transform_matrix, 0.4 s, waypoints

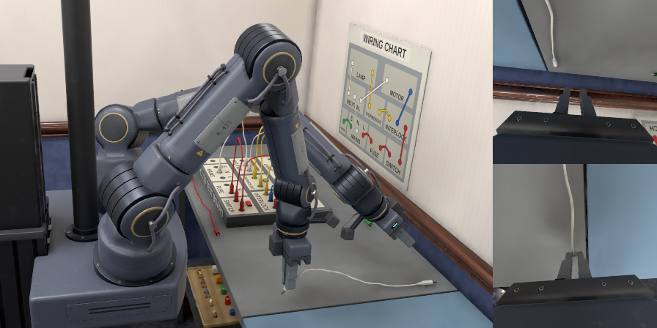R 389 -142 56, 3 0 -100, 2 -100 0, 11. L 701 -81 100, 73 4 -68, -5 100 0, 19. Base. Camera -14 -1137 750, 26 89 -37, 96 -26 6
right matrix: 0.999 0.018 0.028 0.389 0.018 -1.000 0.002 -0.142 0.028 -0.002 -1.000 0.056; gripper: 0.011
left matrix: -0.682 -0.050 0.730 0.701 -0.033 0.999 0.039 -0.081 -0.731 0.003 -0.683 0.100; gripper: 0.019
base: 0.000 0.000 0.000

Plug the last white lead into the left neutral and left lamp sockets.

right matrix: 0.980 0.018 0.196 0.392 0.018 -1.000 0.002 -0.142 0.196 0.002 -0.981 0.060; gripper: 0.000
left matrix: -0.585 -0.009 0.811 0.684 -0.003 1.000 0.009 -0.132 -0.811 0.002 -0.585 0.062
